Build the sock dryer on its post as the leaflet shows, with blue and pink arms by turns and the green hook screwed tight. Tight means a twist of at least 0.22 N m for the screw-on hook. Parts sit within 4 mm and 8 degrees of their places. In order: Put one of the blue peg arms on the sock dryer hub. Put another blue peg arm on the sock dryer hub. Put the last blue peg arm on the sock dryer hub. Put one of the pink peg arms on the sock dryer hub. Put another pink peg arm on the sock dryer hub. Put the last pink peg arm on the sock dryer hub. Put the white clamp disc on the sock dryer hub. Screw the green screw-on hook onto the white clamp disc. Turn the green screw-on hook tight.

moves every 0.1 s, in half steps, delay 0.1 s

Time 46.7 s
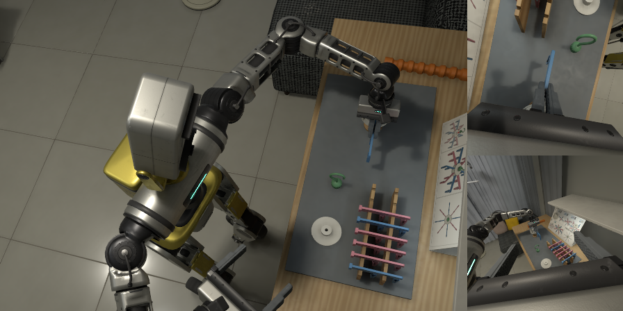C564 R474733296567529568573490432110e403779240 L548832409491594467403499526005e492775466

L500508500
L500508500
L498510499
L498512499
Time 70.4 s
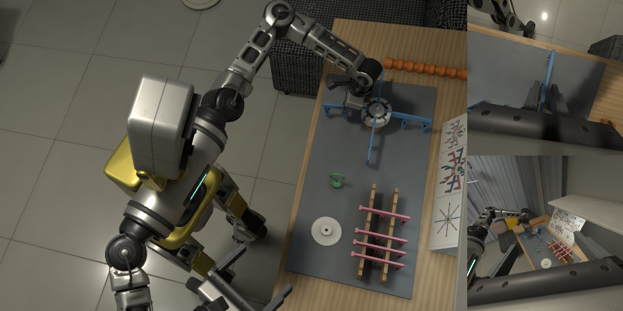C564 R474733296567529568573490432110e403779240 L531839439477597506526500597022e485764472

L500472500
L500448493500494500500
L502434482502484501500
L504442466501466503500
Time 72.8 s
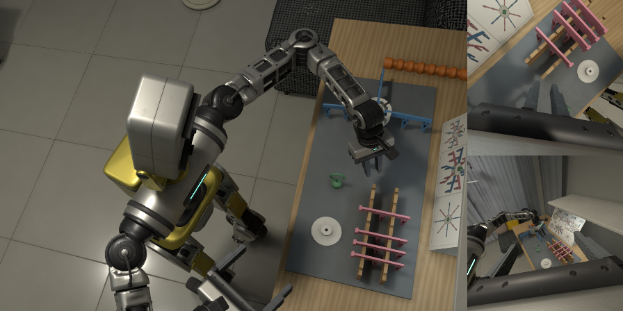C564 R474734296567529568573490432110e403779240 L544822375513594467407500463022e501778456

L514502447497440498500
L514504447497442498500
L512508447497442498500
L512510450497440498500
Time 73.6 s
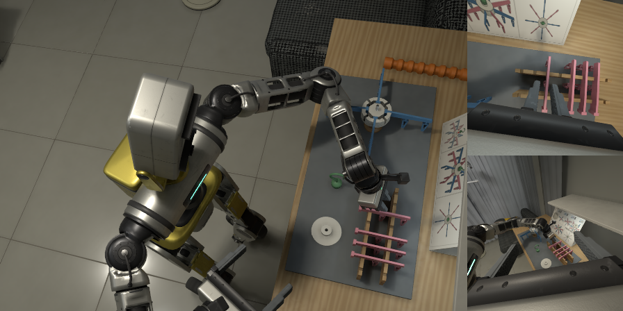C564 R474733296567529568573490432110e403779240 L550828352538592488470500405022e513790428

L502522494500492500500
L500514500
L500506500
L500502500
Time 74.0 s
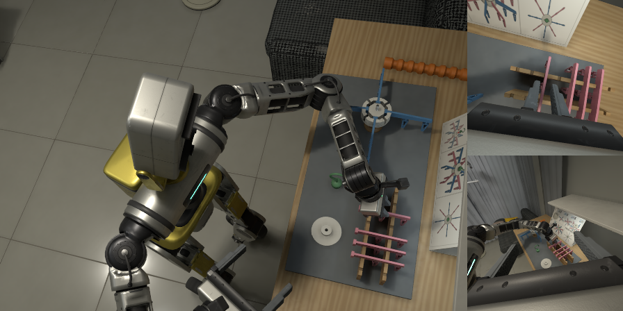C564 R474733296567529568573490432110e403779240 L550831351539592490474500403022e513792427

hold
hold
L500512500
L500524500
L498534499
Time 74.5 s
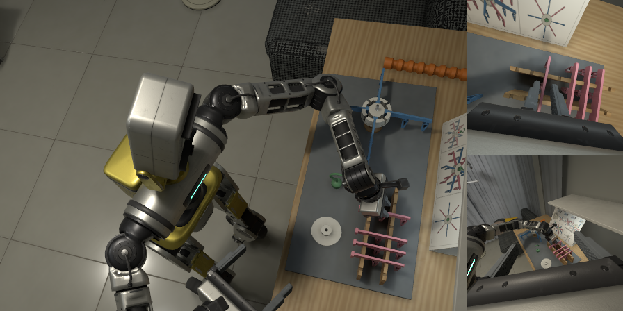C564 R474733296567529568573490432110e403779240 L550832351539592490474500404022e513792427

L498538499
L500532500
L500518500
L500508500
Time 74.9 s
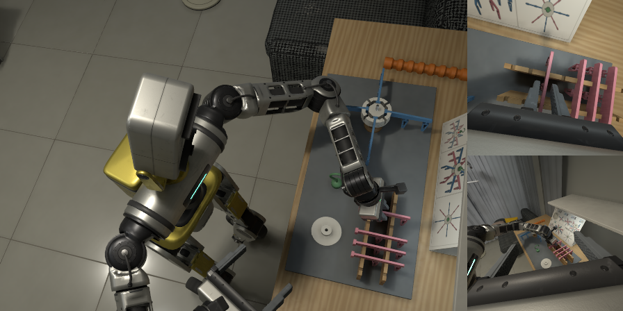C564 R474733296567529568573490432110e403779240 L550840351539592490474500404022e512795427

hold
hold
L500500500500500500478
hold
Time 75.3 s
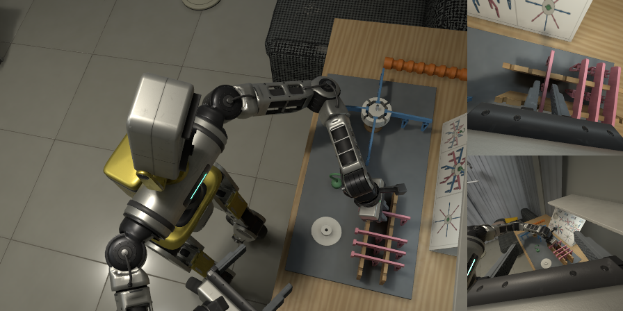C564 R474733296567529568573490432110e403779240 L550841351539592490474500404022e512795427

hold
hold
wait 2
L500488500
L500472500
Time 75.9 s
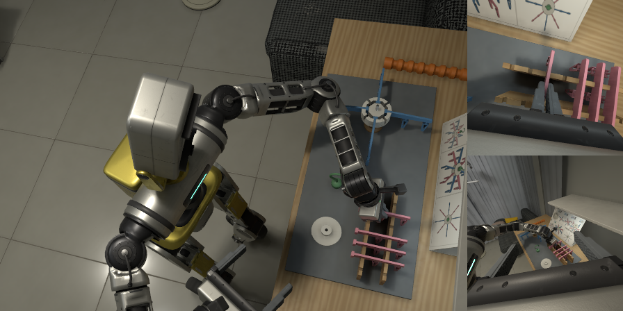C564 R474733296567529568573490432110e403779240 L550840351539592490474500404005e512795427

L500446500
L500422500
L500406500
L503400507500498500500
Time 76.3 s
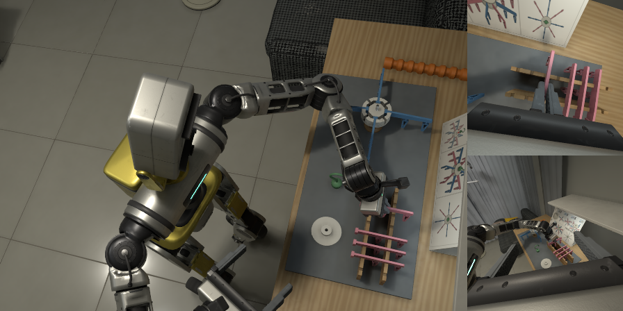C564 R474733296567529568573490432110e403779240 L550827351539592489474500404005e513791426

L509412533500492500500
L518430563500486500500
L525456585500480500500
L529476597500476500500
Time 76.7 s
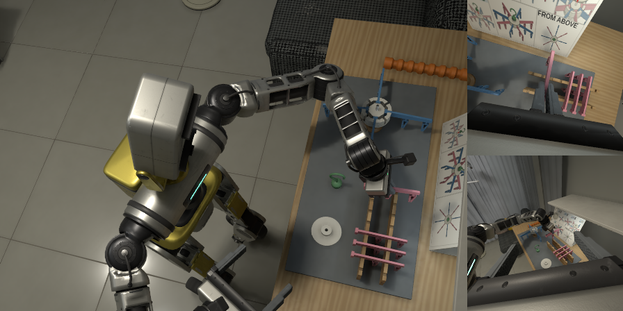C564 R474733296567529568573490432110e403779240 L553809361540591492481500402005e515784430

L529492604500474500500
L529496604500474500500
L529500604502474501500
L529500604502474501500
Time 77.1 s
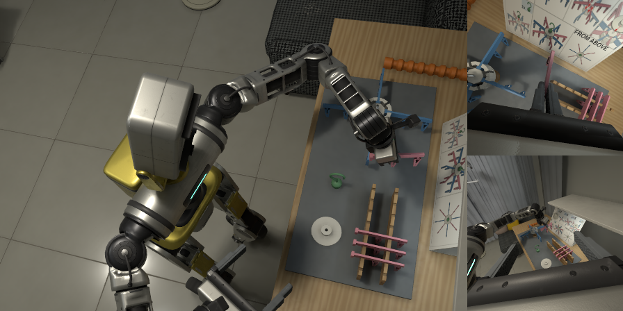C564 R474733296567529568573490432110e403779240 L559807384540591500501500400005e509780444

L529500604500474500500
L530500602500476500500
L529500604500476500500
L529500604501474498500
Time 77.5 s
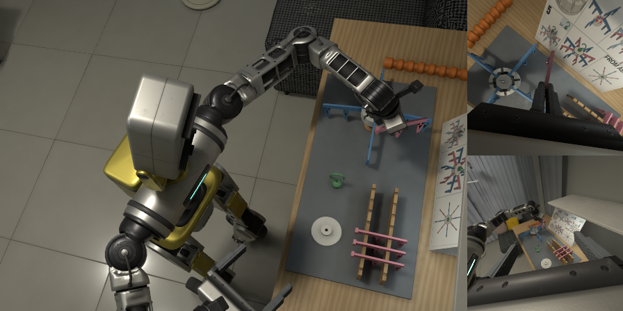C564 R474733296567529568573490432110e403779240 L565807407539592508520500402005e502776456

L529502604501474498500
L529504604500474500500
L528512601500476500500
L525526595500478500500
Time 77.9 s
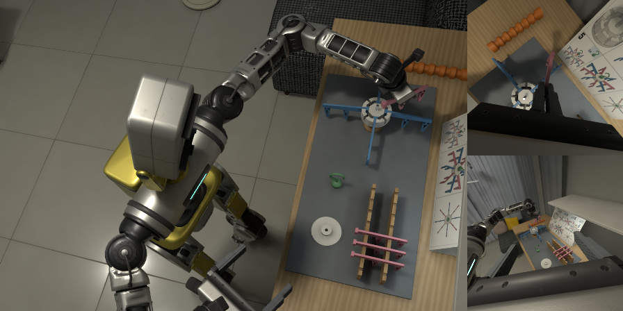C564 R474733296567529568573490432110e403779240 L571808430537592515539500408005e495771464

L520554574501482498500
L513576548501488498500
L506578523502494501500
L502568508
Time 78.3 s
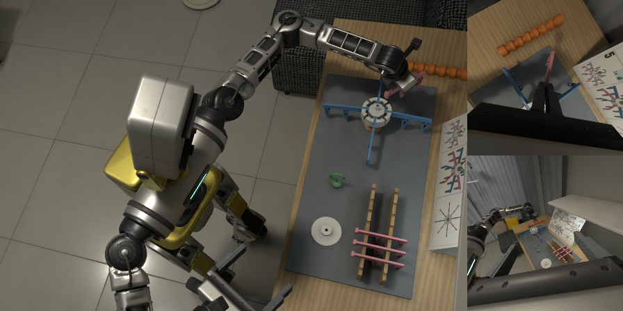C564 R474733296567529568573490432110e403779240 L575821444535592520550500413005e492770467

L500548500
L499530497
L499514497
L498506499
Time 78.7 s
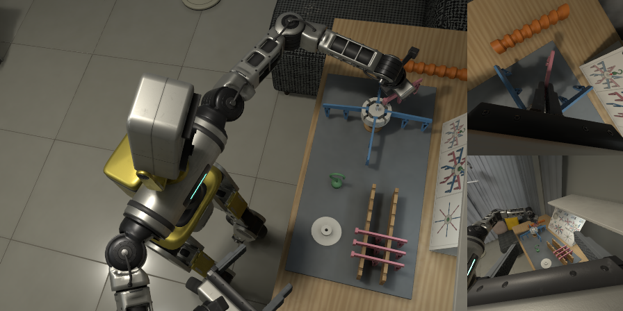C564 R474733296567529568573490432110e403779240 L575830445535592520550500413005e492772466

hold
L500500500
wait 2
L500502500
L501504498
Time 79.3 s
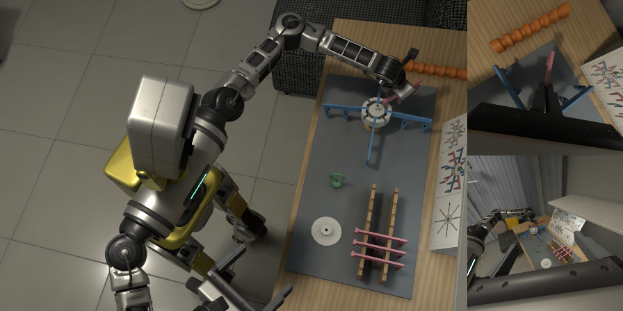C564 R474733296567529568573490432110e403779240 L575831445535592520550500413005e492772466

L501506498
L500506500
L500506500
L502506501
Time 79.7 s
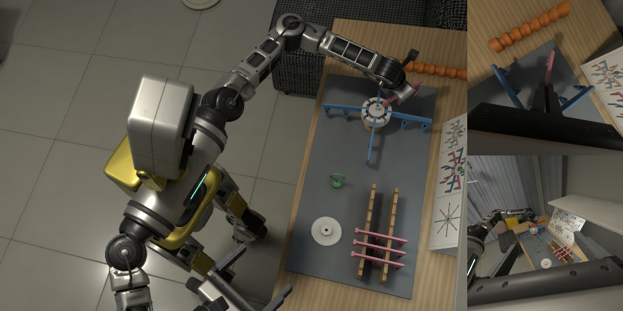C564 R474733296567529568573490432110e403779240 L575832444535592520550500413005e492772466

L500508500
L499508502
L500510500
L500510500
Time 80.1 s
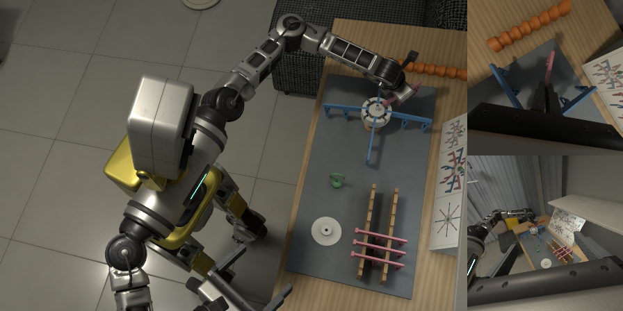C564 R474733296567529568573490432110e403779240 L575834444534592520550501413005e492773466

L500510500
L500510500
L500512500
L500512500
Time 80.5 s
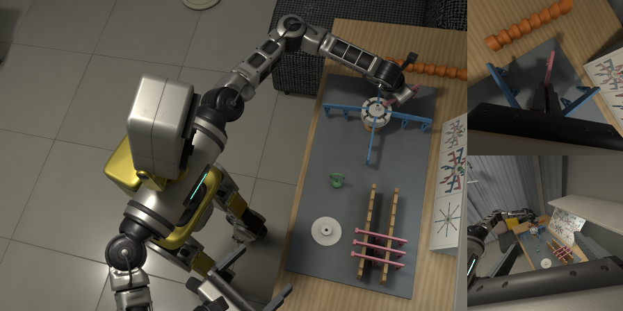C564 R474733296567529568573490432110e403779240 L575836444535592520550500413005e493773466

L500510500
L501508498
hold
L500502500
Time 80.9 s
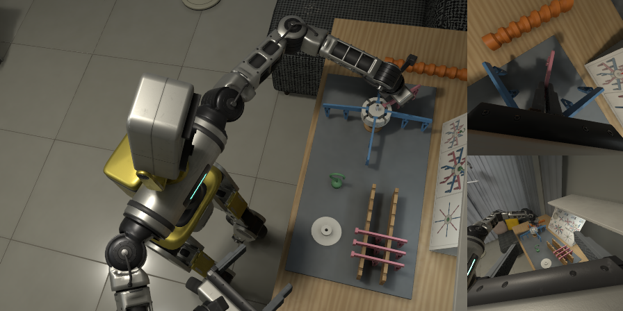C564 R474733296567529568573490432110e403779240 L575838444535592520550500413005e493774465

hold
hold
L500502500500500500517
hold
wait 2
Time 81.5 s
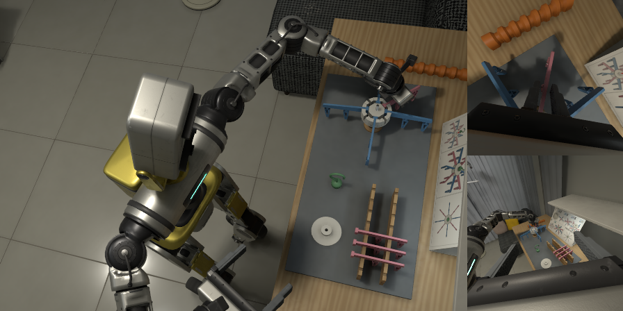C564 R474733296567529568573490432110e403779240 L575839444534592520550500413022e493774465

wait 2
L500486500
L498470499
L497448493
L495432482500504500500
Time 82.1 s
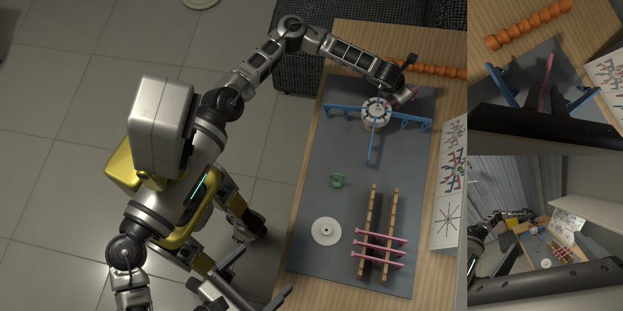C564 R474733296567529568573490432110e403779240 L575836444535592520550500413022e493773466

L487438452499510502500
L479454421498516503500
L474476403497520505500
L473490397498522506500e527514475
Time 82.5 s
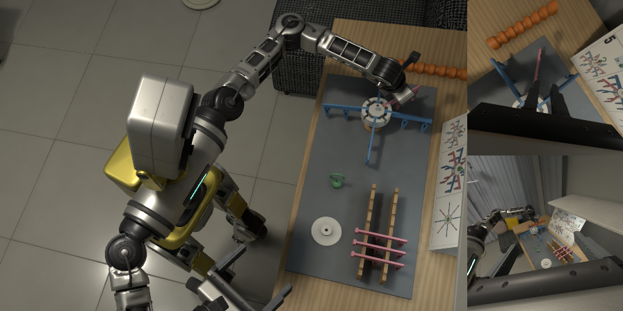C564 R474733296567529568573490432110e403779240 L572823434535592517543500410022e493772465

L473498397499522504500
L473500397498520503500
L471504396498520506500
L471502396498522506500
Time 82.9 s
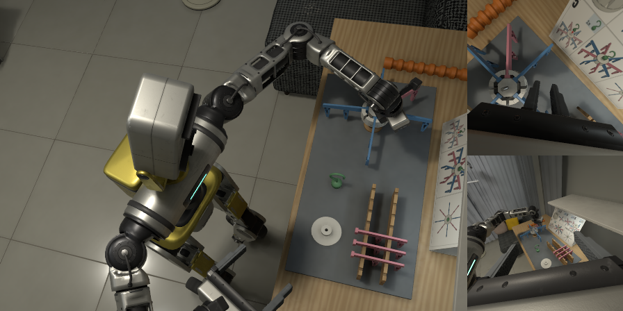C564 R474733296567529568573490432110e403779240 L566821411534593510528500404022e499776459

L471502396498522506500
L470502398499522504500
L472502399499520504500
L472502399498520506500
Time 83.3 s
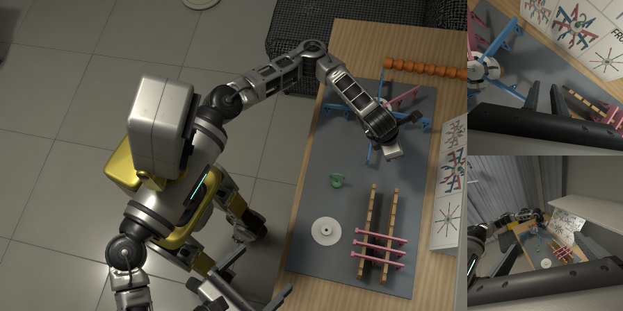C564 R474733296567529568573490432110e403779240 L560822388531595504512500401022e507782447

L470502398498522506500
L470502398499522504500
L472502399501522506500
L472504399501522506500
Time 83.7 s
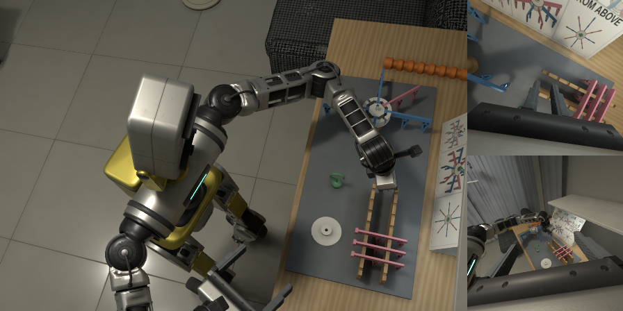C564 R474733296567529568573490432110e403779240 L554822365528596499495500400022e514786432

L470508398499520504500
L471516403499520504500
L479526421501516503500
L483534443501512503500
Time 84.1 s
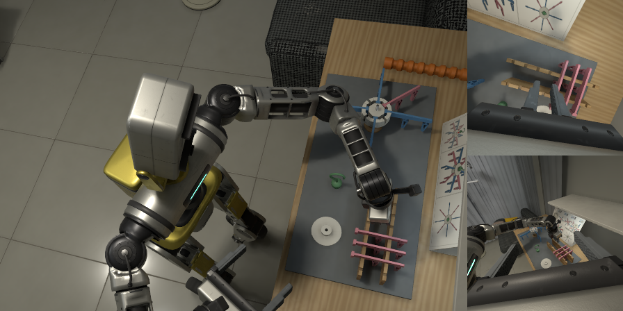C564 R474733296567529568573490432110e403779240 L548824343523597495479500402022e517788413

L490530469
L497522491
L500514500
L500506500
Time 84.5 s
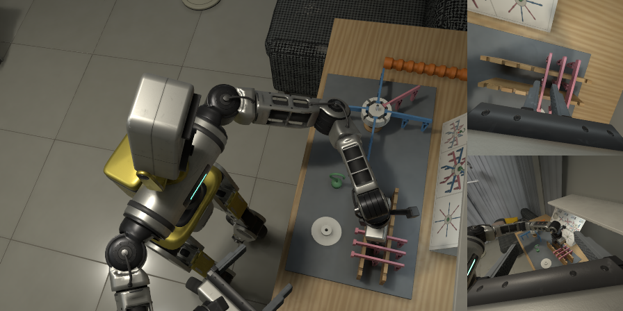C564 R474733296567529568573490432110e403779240 L546831335521598494474500403022e516791407

L500502500
hold
hold
hold
L500512500
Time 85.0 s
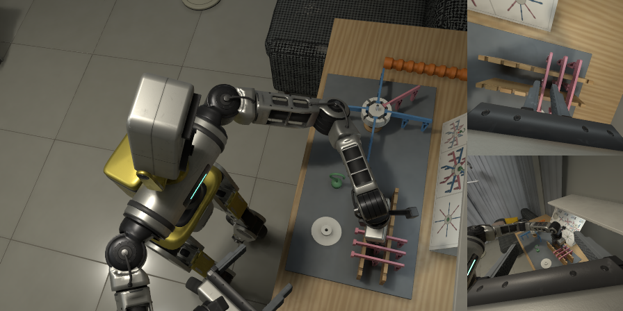C564 R474733296567529568573490432110e403779240 L546831335522597494474500403022e516791407

L500524500
L500534500500502500500
L500538500
L500530500
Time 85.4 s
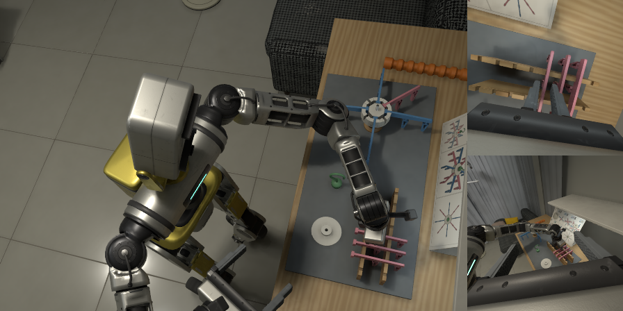C564 R474733296567529568573490432110e403779240 L546837335521598494474500404022e515793407

L500520500
hold
L500502500
L500500500500500500478
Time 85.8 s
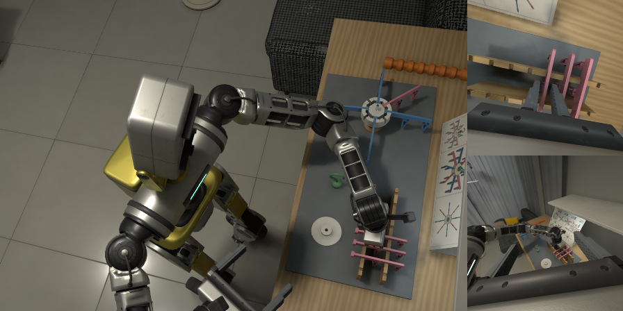C564 R474733296567529568573490432110e403779240 L546841335522597494473500404022e515795407

hold
hold
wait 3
L500488500
L500470500
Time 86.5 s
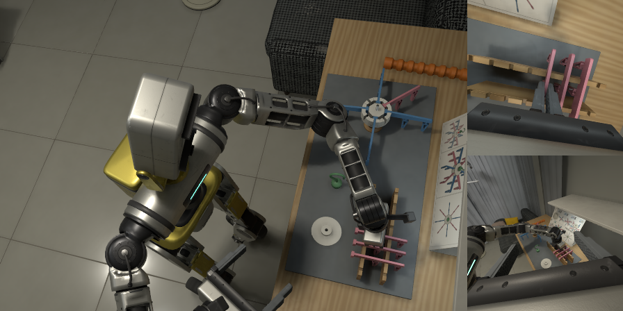C564 R474733296567529568573490432110e403779240 L546841335522597494473500404005e515795407

L500444500
L500424500
L500406500
L499402504500504500500
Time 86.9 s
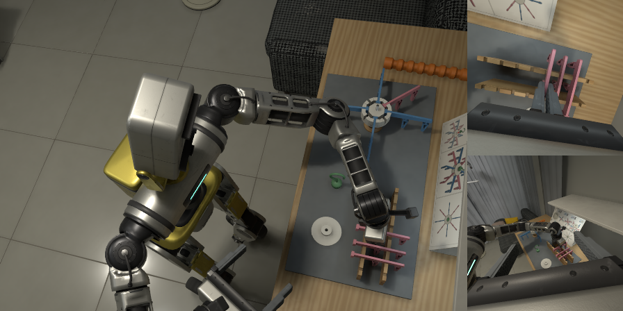C564 R474733296567529568573490432110e403779240 L546830335522597494473500404005e516790407

L496412527500522500500
L495432550500540500500e508458559
L494456566500552500500e503460582
L491478571502558501500
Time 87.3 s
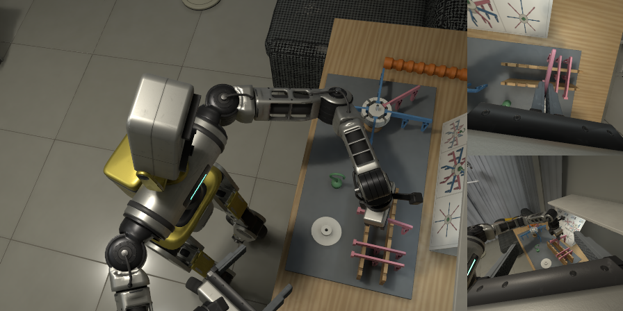C564 R474733296567529568573490432110e403779240 L545811340521597490458500409005e519781412

L491490571502558501500
L491494571500558500500
L489498573500558500500
L491500574500558500500
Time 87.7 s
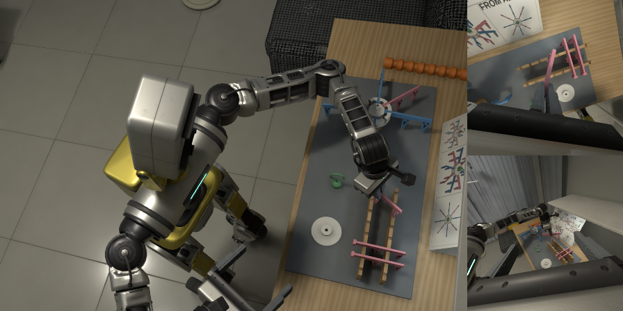C564 R474733296567529568573490432110e403779240 L543807356515597483423500436005e516778431

L491502574502560501500
L491500574502560501500
L488500574500560500500
L488500574500560500500
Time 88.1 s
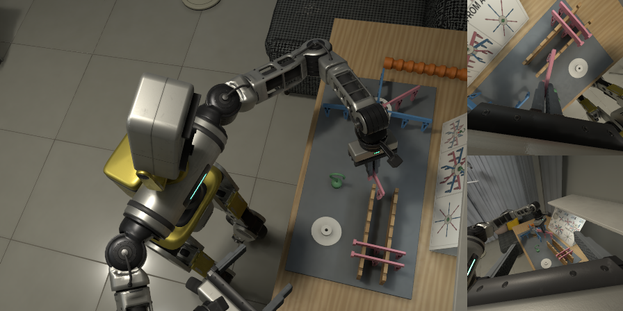C564 R474733296567529568573490432110e403779240 L540807373506597478403500476005e509776447

L490500575502558501500
L490500575502558501500
L490500575500560500500
L490500575500560500500
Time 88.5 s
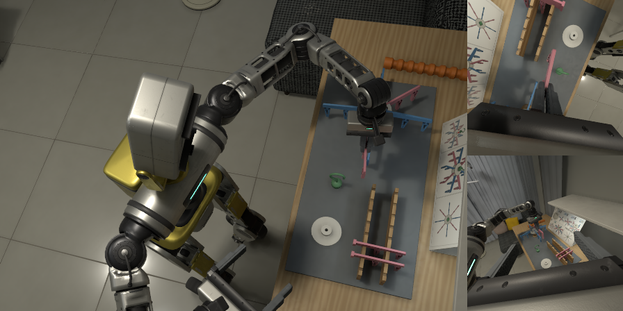C564 R474733296567529568573490432110e403779240 L538807389495597478402500521005e500772459

L490504575500560500500
L492508576502560501500
L490514578502560501500
L490526575500556500500
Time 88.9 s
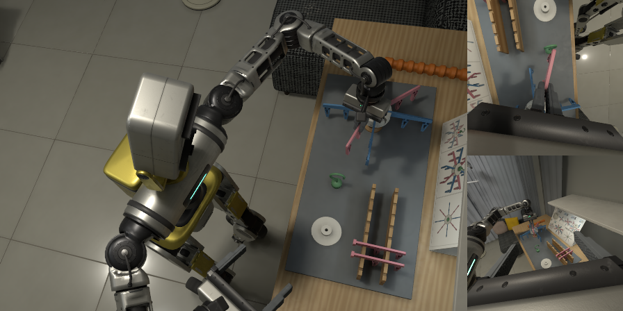C564 R474733296567529568573490432110e403779240 L535808408485597483425500566005e491767467

L492552562501546498500
L495574543501534498500
L499578523500520500500
L500570507
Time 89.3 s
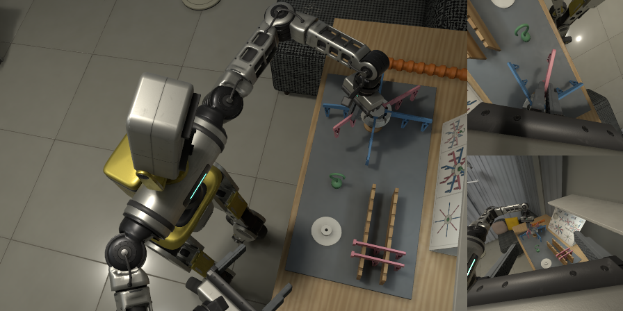C564 R474733296567529568573490432110e403779240 L533819420481597488448500585005e487765470

L500548500
L500528500
L500514500
hold
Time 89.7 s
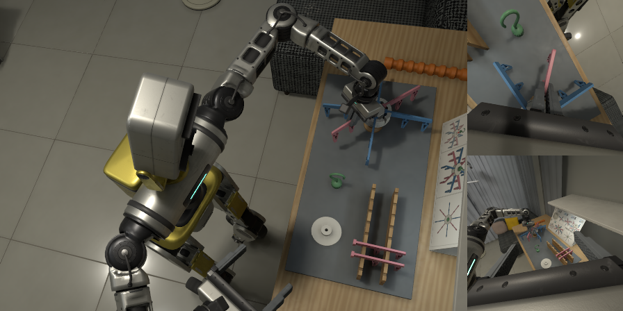C564 R474733296567529568573490432110e403779240 L533830421480597488450500587005e487766470

L501502498
hold
hold
hold
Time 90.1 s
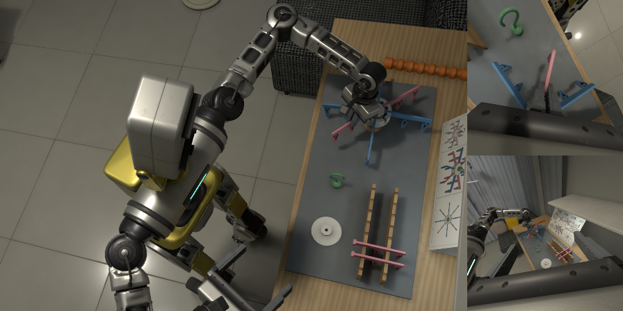C564 R474733296567529568573490432110e403779240 L533831421480597489450500587005e487766470

hold
L500502500
L500506500
L500506500
L500506500
L500506500
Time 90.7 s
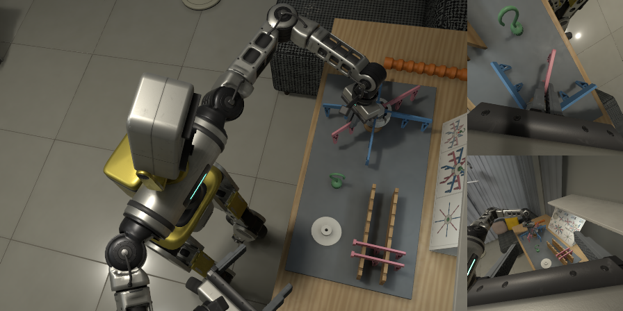C564 R474733296567529568573490432110e403779240 L534832421481597488450500587005e487766470

L500508500
L500508500
L500510500
L500512500
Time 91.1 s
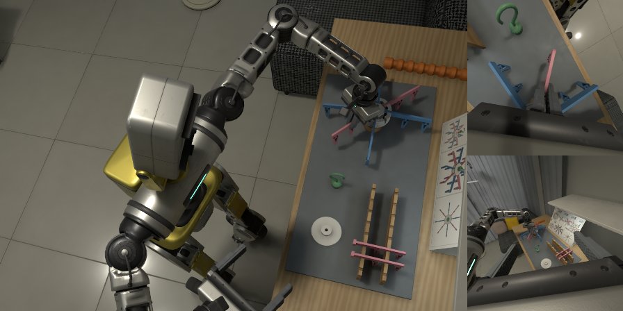C564 R474733296567529568573490432110e403779240 L534834421480597489450500587005e488767470

L500512500
L500510500
L500510500
L500510500
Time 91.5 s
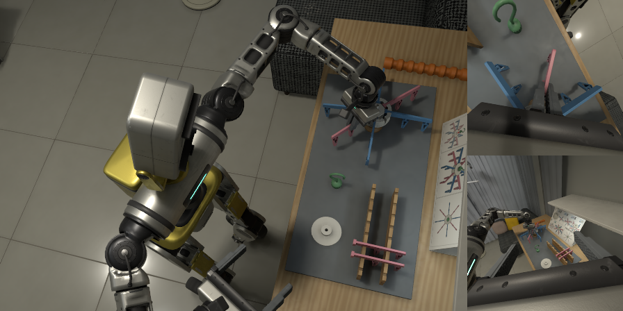C564 R474733296567529568573490432110e403779240 L533836421480597489450500587005e488767469

L500510500
L500508500
L500506500
hold
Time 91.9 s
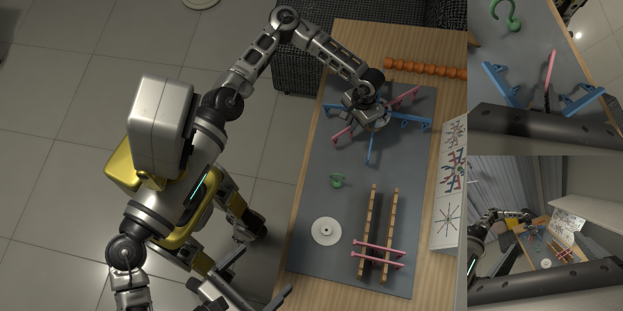C564 R474733296567529568573490432110e403779240 L533838421480597488450500587005e488768469

hold
L499500502500500500517
hold
hold
hold
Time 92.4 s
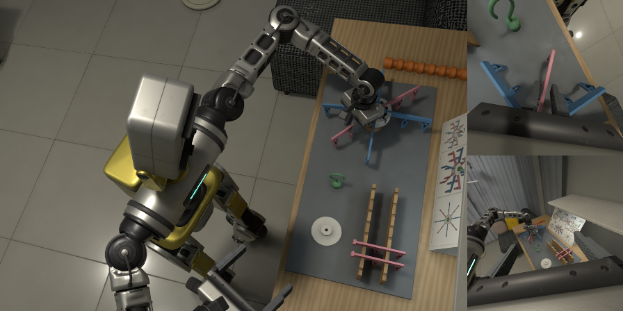C564 R474733296567529568573490432110e403779240 L533838421481597489450500587022e488767469

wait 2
L499488497
L499470497
L501444491500492500500
L502428475499482502500
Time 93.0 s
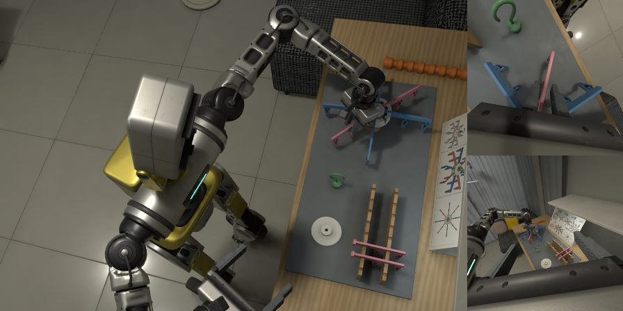C564 R474733296567529568573490432110e403779240 L533835420481597489450500587022e488767470

L502438448498466503500
L504460423498448503500
L506480412497440505500
L507492411495438504500
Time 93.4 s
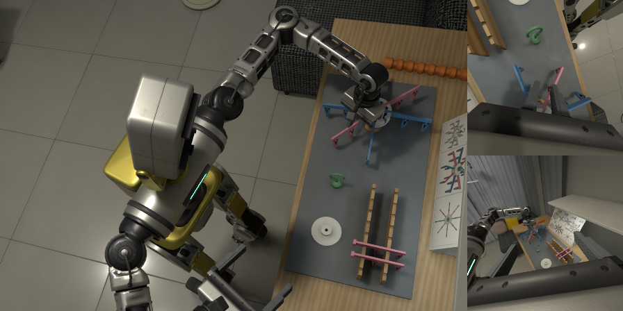C564 R474733296567529568573490432110e403779240 L534823410483597483430500571022e490768468

L509498412496438502500
L507500411496438502500
L508500414494438501500
L508500414494438501500
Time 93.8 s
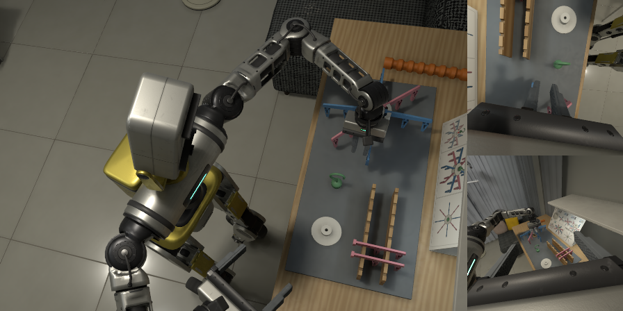C564 R474733296567529568573490432110e403779240 L536822390491596474405500531022e497774462

L508502414494438501500e533520459
L510502415494438498500
L510500415494438498500
L508502416496438499500
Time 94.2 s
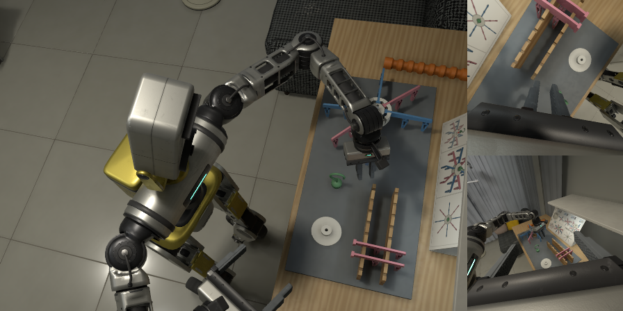C564 R474733296567529568573490432110e403779240 L538822371505595469401500485022e504779452

L510502417496438499500
L510502417495438497500
L510502417495438497500
L509504419495438497500
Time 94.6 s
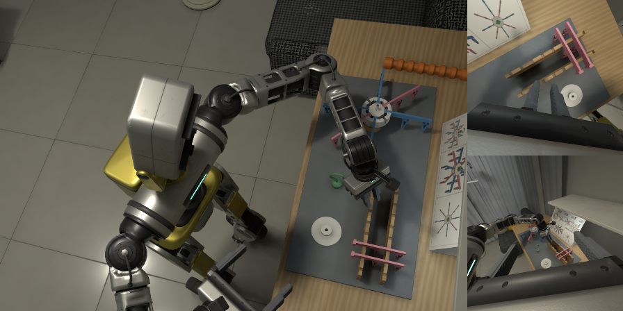C564 R474733296567529568573490432110e403779240 L540822352520594472419500442022e512785436

L509508419496438495500
L508514421498440496500
L506524431498448496500
L505530446498458496500
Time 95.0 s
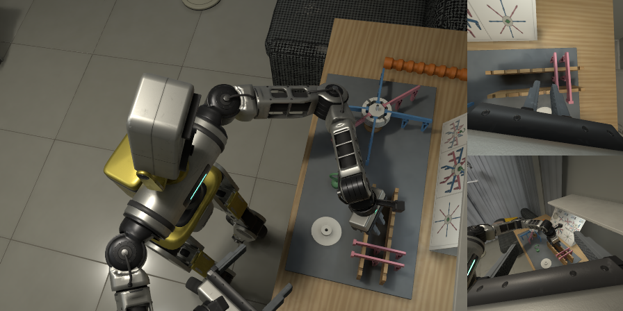C564 R474733296567529568573490432110e403779240 L543824334534593483454500411022e517789414

L501530470499474497500
L501526488498490499500
L501516498
L500508500500500500500
